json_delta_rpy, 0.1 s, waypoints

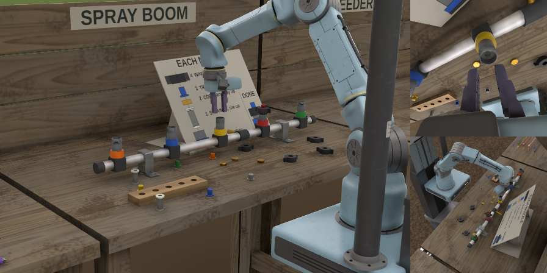R 598 26 964, -6 -2 -100, -25 -97 4, 20. Base. Camera -745 1193 1375, 74 -62 -27, -64 -77 1

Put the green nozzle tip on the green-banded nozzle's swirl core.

{"arm": {"position": {"x": -24.3, "y": 33.3, "z": -10.0}, "rotation": {"roll": 4.5, "pitch": 14.6, "yaw": -34.5}}, "base": {"forward": 0.0, "left": -0.4, "turn_left": 0.0}}
